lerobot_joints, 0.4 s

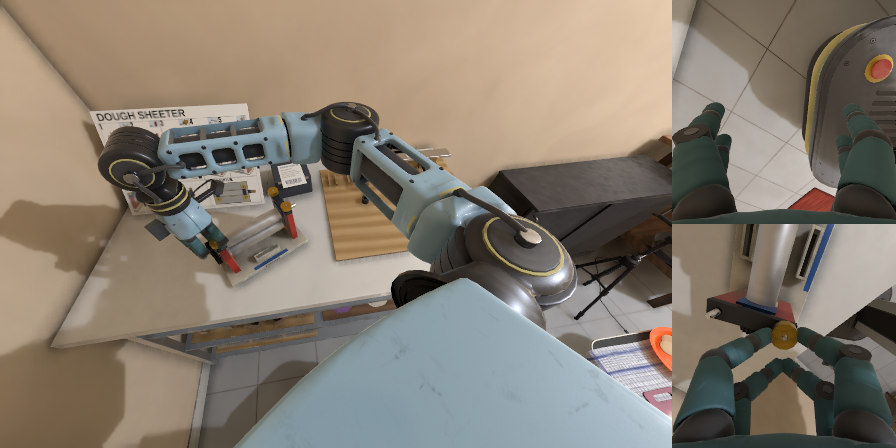R joints 90 21 -86 88 -90 93 55, 482 -38 948, -1 0 -100, -98 -21 0, 18, tips 18 -17 130, 19 18 130, -19 3 130, -19 -7 130. L joints -13 22 -45 43 -163 19 -57, 93 290 373, 0 0 -100, 0 -100 0, 112, tips 19 66 131, 19 -66 131, -19 -66 131, -19 66 131. Torso joints 661. Base. Head -44 52. Camera 107 -52 1355, 44 -44 -78, -70 -72 0
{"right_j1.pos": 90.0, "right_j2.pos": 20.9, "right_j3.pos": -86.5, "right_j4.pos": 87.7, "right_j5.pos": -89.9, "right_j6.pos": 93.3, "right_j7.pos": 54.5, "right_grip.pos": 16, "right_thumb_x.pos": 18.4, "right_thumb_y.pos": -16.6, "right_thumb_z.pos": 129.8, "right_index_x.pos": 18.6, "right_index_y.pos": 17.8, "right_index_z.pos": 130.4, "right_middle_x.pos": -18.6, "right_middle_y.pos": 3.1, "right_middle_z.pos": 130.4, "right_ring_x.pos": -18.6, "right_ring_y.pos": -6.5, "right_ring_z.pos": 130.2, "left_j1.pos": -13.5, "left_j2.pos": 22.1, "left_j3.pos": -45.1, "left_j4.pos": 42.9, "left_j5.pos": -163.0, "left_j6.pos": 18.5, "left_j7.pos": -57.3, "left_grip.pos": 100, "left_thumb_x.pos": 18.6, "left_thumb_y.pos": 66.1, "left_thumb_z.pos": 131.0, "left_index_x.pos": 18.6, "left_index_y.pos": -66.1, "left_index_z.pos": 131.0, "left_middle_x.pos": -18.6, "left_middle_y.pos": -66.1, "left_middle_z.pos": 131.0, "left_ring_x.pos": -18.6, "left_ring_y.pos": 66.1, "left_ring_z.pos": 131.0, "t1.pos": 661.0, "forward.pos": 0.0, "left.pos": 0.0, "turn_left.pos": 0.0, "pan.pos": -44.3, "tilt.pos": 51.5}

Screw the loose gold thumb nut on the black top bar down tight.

{"right_j1.pos": 90.0, "right_j2.pos": 20.4, "right_j3.pos": -86.4, "right_j4.pos": 86.5, "right_j5.pos": -89.9, "right_j6.pos": 93.3, "right_j7.pos": 67.6, "right_grip.pos": 3, "right_thumb_x.pos": 18.9, "right_thumb_y.pos": 5.1, "right_thumb_z.pos": 119.4, "right_index_x.pos": 18.6, "right_index_y.pos": -15.8, "right_index_z.pos": 110.7, "right_middle_x.pos": -18.6, "right_middle_y.pos": -28.6, "right_middle_z.pos": 106.2, "right_ring_x.pos": -18.6, "right_ring_y.pos": 25.2, "right_ring_z.pos": 107.9, "left_j1.pos": -13.5, "left_j2.pos": 22.1, "left_j3.pos": -45.1, "left_j4.pos": 42.8, "left_j5.pos": -163.0, "left_j6.pos": 18.5, "left_j7.pos": -57.3, "left_grip.pos": 100, "left_thumb_x.pos": 18.6, "left_thumb_y.pos": 66.1, "left_thumb_z.pos": 131.0, "left_index_x.pos": 18.6, "left_index_y.pos": -66.1, "left_index_z.pos": 131.0, "left_middle_x.pos": -18.6, "left_middle_y.pos": -66.1, "left_middle_z.pos": 131.0, "left_ring_x.pos": -18.6, "left_ring_y.pos": 66.1, "left_ring_z.pos": 131.0, "t1.pos": 661.0, "forward.pos": 0.0, "left.pos": -0.1, "turn_left.pos": 0.0, "pan.pos": -44.3, "tilt.pos": 51.5}
